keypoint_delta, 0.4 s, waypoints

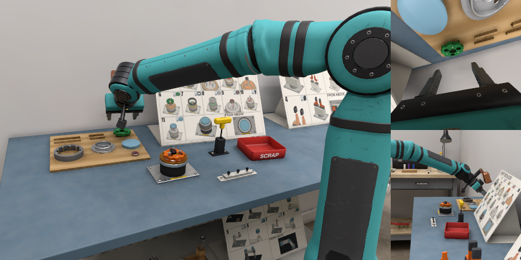R -219 327 896, -25 68 69, -94 0 -34, 72. Camera 1258, 3 37 93, 100 -8 0

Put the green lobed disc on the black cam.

R500549501499498503499498503
